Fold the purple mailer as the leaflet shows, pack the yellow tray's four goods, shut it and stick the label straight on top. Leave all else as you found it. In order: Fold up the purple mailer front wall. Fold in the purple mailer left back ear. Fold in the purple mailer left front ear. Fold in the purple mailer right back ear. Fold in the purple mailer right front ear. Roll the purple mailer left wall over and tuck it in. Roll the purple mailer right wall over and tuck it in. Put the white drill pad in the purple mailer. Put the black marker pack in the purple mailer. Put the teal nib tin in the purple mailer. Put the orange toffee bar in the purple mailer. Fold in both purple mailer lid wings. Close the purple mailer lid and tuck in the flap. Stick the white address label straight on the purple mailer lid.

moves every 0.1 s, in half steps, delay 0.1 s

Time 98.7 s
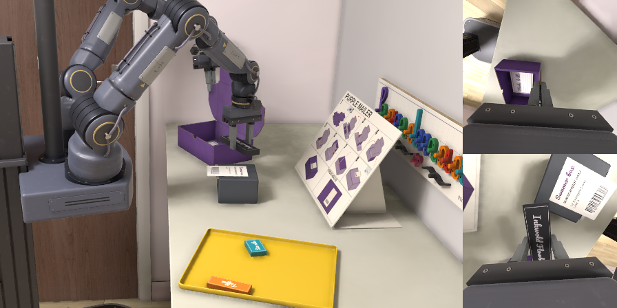C520 R514640647500600499414500449043e475538593 L488621743513597478583502555002e414541722

R449498591502498499500
R442498590
R440498586500496500500
R441500583
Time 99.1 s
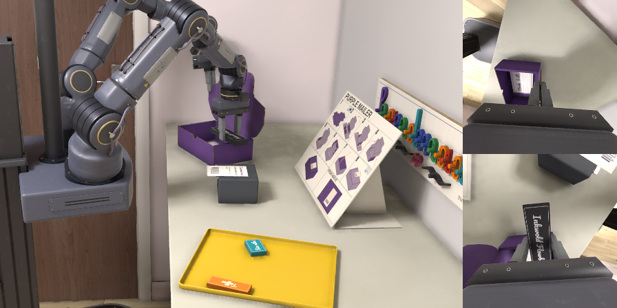C520 R506639665500600500415500447043e473541607 L488621743513597478583502555002e414541722

R440500586
R442500585
R442506585
R446518579
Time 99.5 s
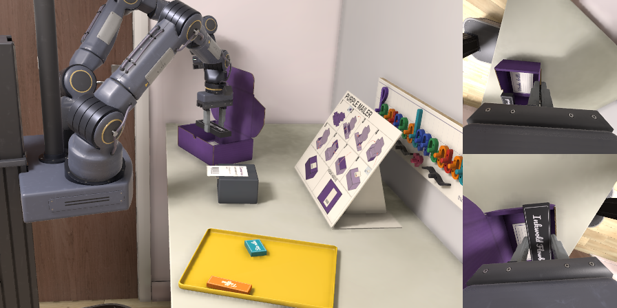C520 R491640686500600499416500446043e469545620 L488621743513597478583502555002e414541722

R464550556
R479578531
R492582512
R499566503
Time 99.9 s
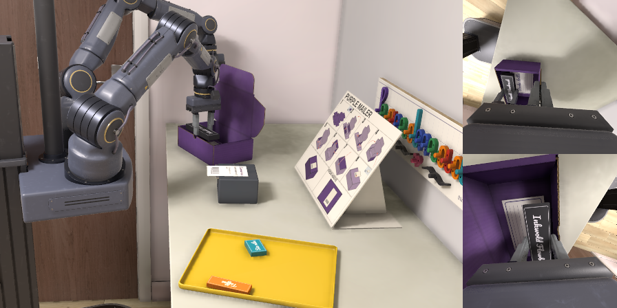C520 R483648699500600499416500446043e466554633 L488621743513597478583502555002e414541722

R503544497
R500528496
R501514497
hold
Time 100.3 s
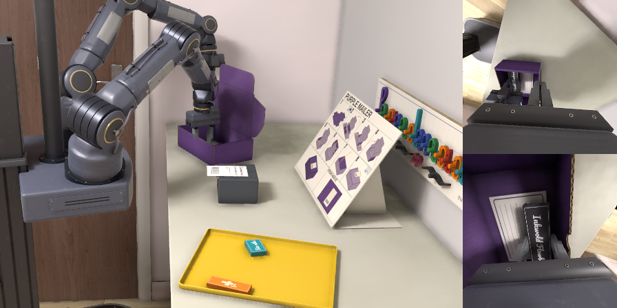C520 R483661700500600499416500446043e467560636 L488621743513597478583502555002e414541722

hold
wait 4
R500498496
hold
hold
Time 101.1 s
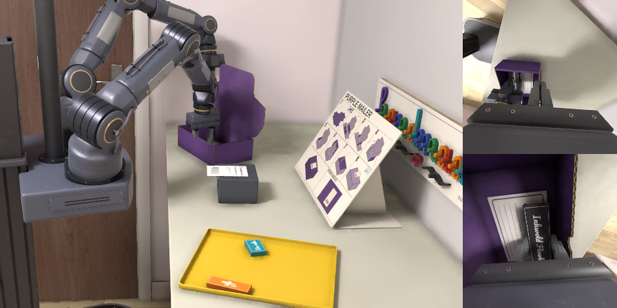C520 R483662700500600499416500446043e468560636 L488621743513597478583501555002e414541722

hold
R498500496500500500506
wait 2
R499498498
hold
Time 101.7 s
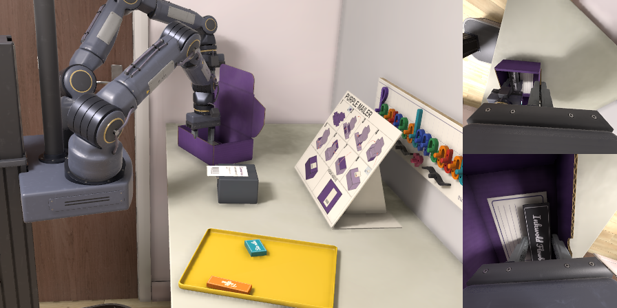C520 R483662700500600499416500446049e468560636 L488621743513597478583501555002e414541722

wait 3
R498474496
R498430496
R504402489
R515400474
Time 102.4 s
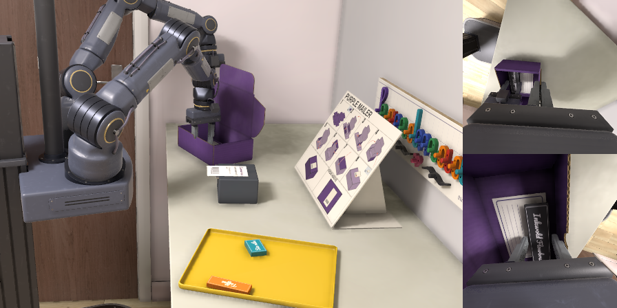C520 R483655700500600499416500446049e467557634 L488621743513597478583502555002e414541722

R531424451
R548460426
R558486410e522470437
R563496406500502500500e522476437
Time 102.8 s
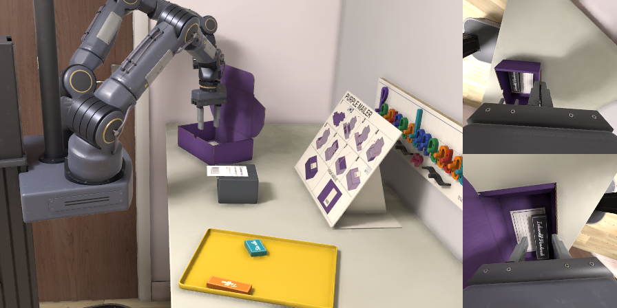C520 R489640690500600500416500446049e468547623 L488621743513597478583501555002e414541722

R561498407500504500500e522482437
R559500408500504500500e521486440
R559498408500506500500
R557498407500506500500
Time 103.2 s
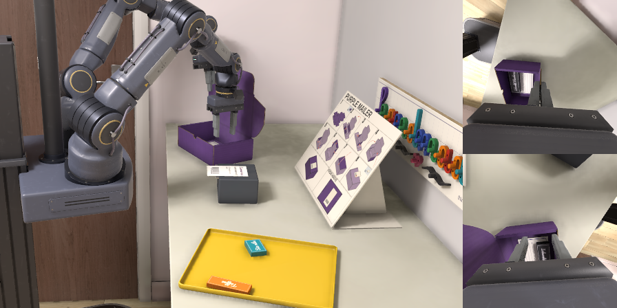C520 R503640671500600500415500448049e473542609 L488621743513597478583501555002e414541722

R549498399500506500500
R532498396500506500500
R522498392500506500500
R512500390500506500500
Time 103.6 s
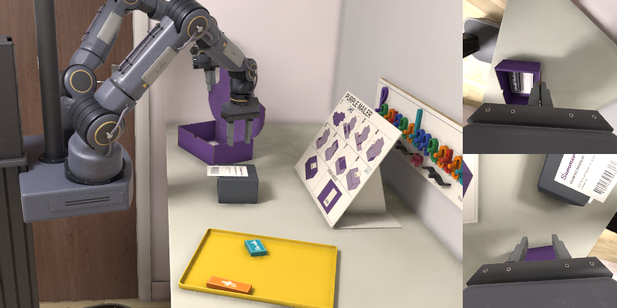C520 R514639650500600500413500452049e475539595 L488621743513597478583501555002e414541722

R508500387500506500500
R506498390500506500500
R506498392500506500500
R506498390498506501500
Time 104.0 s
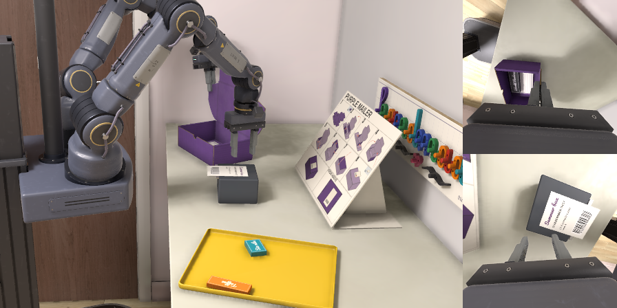C520 R516639626500600501410500455049e472534580 L488621743513597478583501555002e414541722

R507500387498506501500
R506500390500506500500
R506498390500506500500
R506498390499506498500
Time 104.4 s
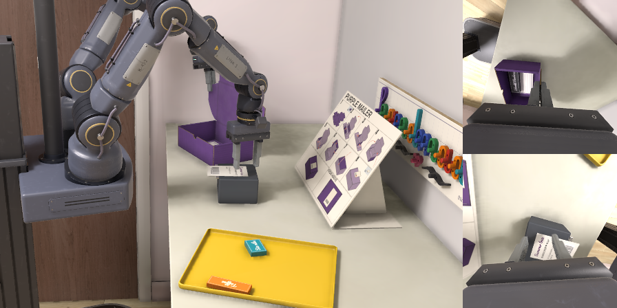C520 R518640603500600500409500459049e467532568 L488621743513597478583501555002e414541722

R507498389499506498500
R506500390500506500500
R505500388498506501500
R505498388498506501500
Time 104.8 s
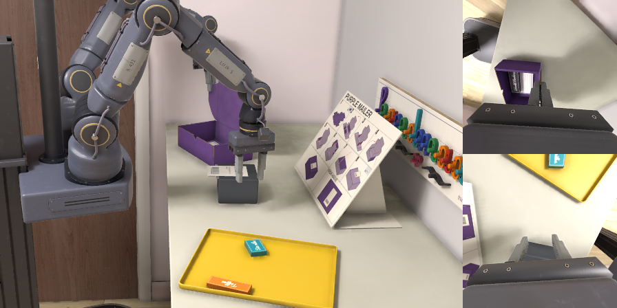C520 R519640579500600501407501464049e462531559 L488621743513597478583501555002e414541722

R506498390500506500500
R506502392500506500500
R507512394500506500500
R505528399500506500500
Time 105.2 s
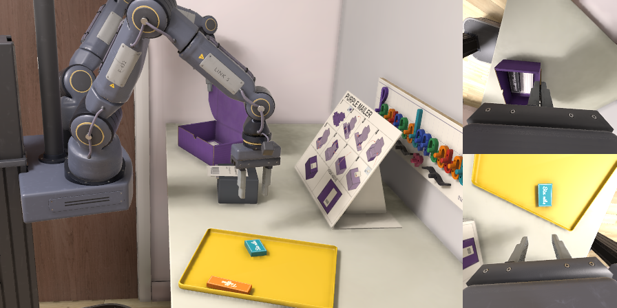C520 R521640555500600500405500468049e460532553 L488621743513597478583501555002e414541722

R505536412499506498500
R503532437499506498500
R501520467
R500508485498502501500
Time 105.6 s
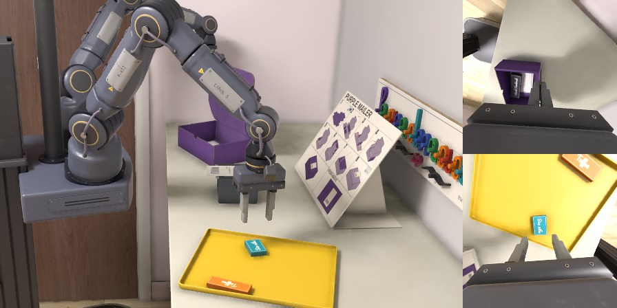C520 R522647537500600501404500472049e464536548 L488621743513597478583501555002e414541722

R498502496498502501500
hold
hold
hold
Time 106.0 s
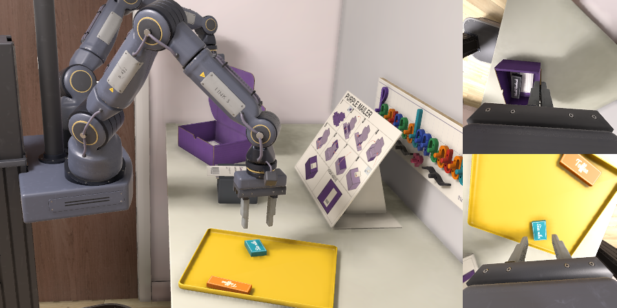C520 R523648535500600500404500473049e465537547 L488621743513597478583501555002e414541722

hold
hold
R496500502
hold
R496498502
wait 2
R498520501
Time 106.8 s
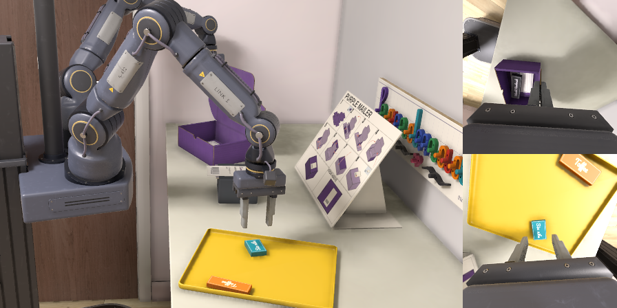C520 R522648535500600500404500473049e465537548 L488621743513597478583501555002e414541722

R499542503
R499552503
R498550501
R498544501
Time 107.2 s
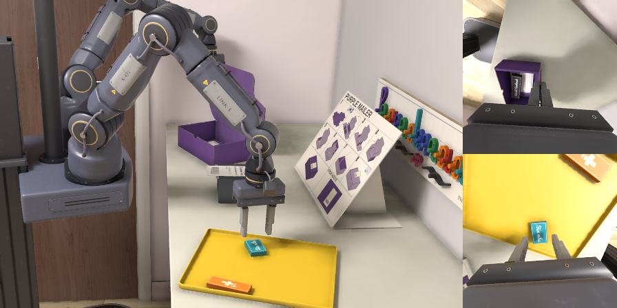C520 R523655536500600500404500473049e469540547 L488621743513597478583501555002e414541722

R498532501
R498520501
R497514499
hold
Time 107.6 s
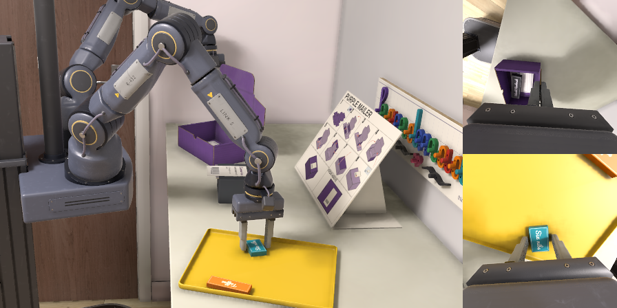C520 R522663536500600500404500473049e473544546 L488621743513597478583501555002e414541722

hold
R498498501500500500497
hold
hold
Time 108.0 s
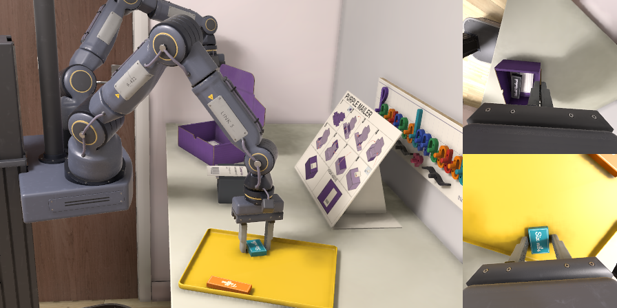C520 R522664536500600500404500473049e473545546 L488621743513597478583501555002e414541722

R500498500501500497497
hold
R497498499500502500497
hold
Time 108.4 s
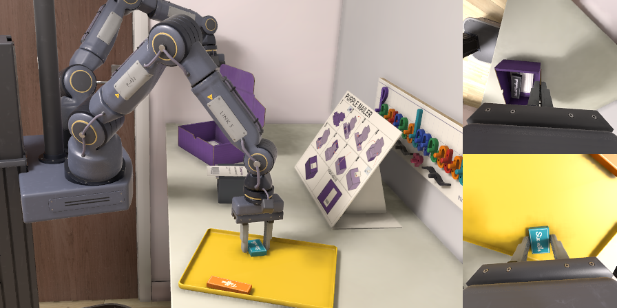C520 R523664536501600500404501473040e473545546 L488621743513597478583501555002e414541722

R497498499500500500497
hold
R498498501500500500497
hold
hold
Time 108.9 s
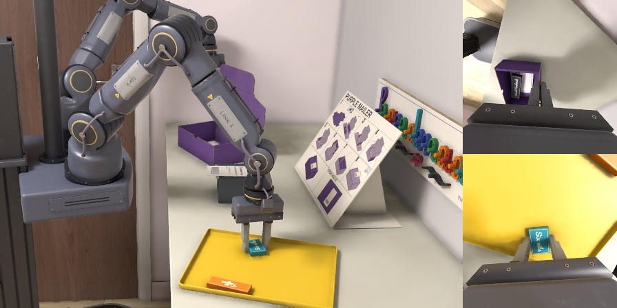C520 R522664536500600500403500474037e473545546 L488621743513597478583501555002e414541722

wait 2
R497454503
R497408512500502500500
R497396537500510500500
R495416562500520500500
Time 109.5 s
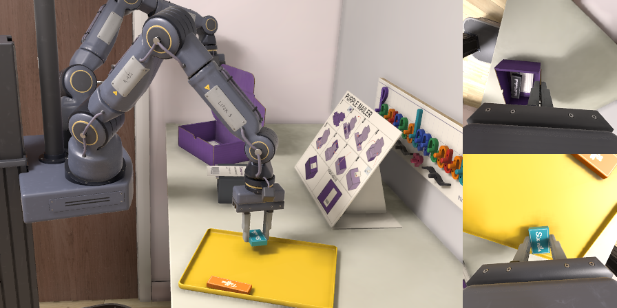C520 R523658536500600500403500474037e468540547 L488621743513597478583501555002e414541722

R495438586500526500500
R494456599500526500500
R494478604500524500500
R492492609501526502500
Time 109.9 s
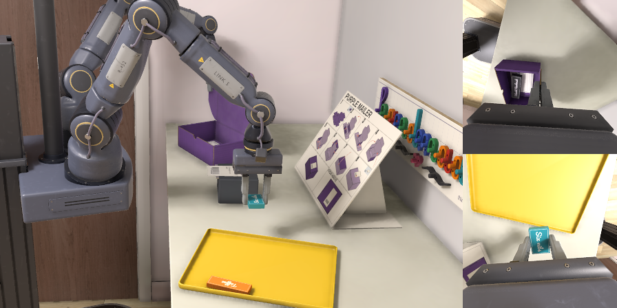C520 R522640554501600500400501491037e461532554 L488621743513597478583501555002e414541722

R493498611501526502500e512496543
R493500611502526499500
R493500611502524499500
R492498609500524500500
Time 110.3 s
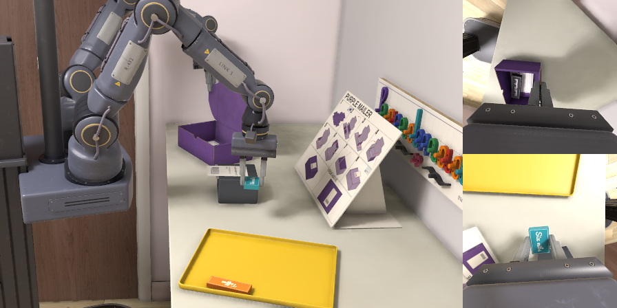C520 R520640578500600500401500510037e462530562 L488621743513597478583502555002e414541722

R493498611500526500500
R494498608502526499500
R493500613502526499500
R493500611500526500500
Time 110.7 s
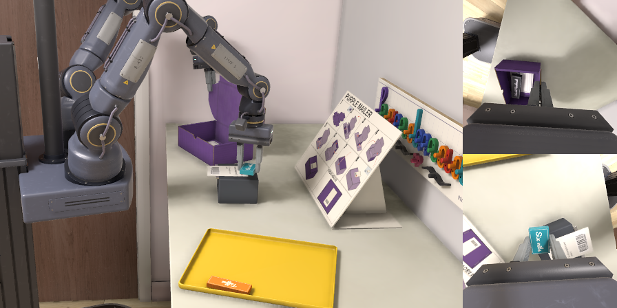C520 R519639601500600500404500528037e466531573 L488621743513597478583502555002e414541722

R494498608500526500500
R493498611502526499500
R492498609502524499500
R493498611502524499500
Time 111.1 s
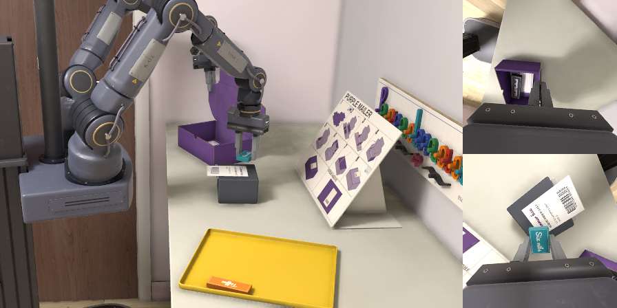C520 R518639625500600499411501546037e469533586 L488621743513597478583502555002e414541722

R491498607500526500500
R485500608501526502500
R475500605502526499500
R465498603502524499500
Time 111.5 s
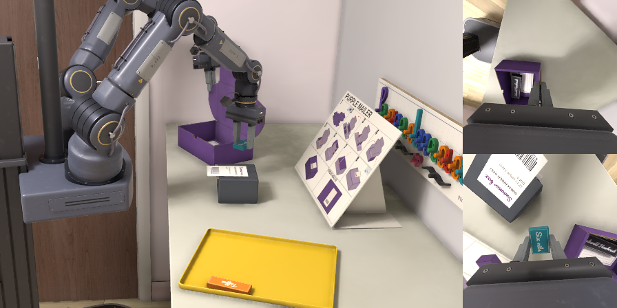C520 R516639650500600499422500562037e470537602 L488621743513597478583502555002e414541722

R458498602502524499500
R458498602502526499500
R458498598500526500500
R457498600500524500500
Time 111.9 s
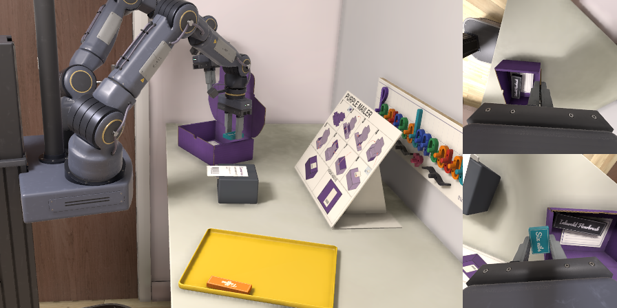C520 R508639672500600500435500576037e466542617 L488621743513597478583502555002e414541722

R456500598502516499500
R455500601502508499500
R457504596
R459516595
